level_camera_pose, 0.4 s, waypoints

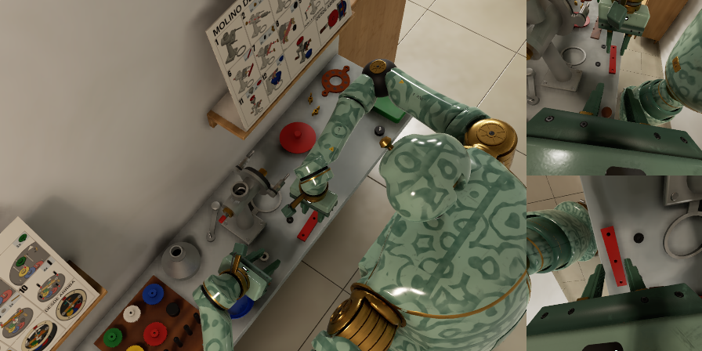R 32 1462 670, 0 100 -3, -83 1 55, 36. L -82 1382 518, 50 61 62, 78 0 -63, 37. Base. Camera 2315, -6 88 47, 100 7 0
R508866418500600497417501555036 L480845379550561562578500437037 B500500500

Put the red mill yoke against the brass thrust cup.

R509876419501600499416501554036
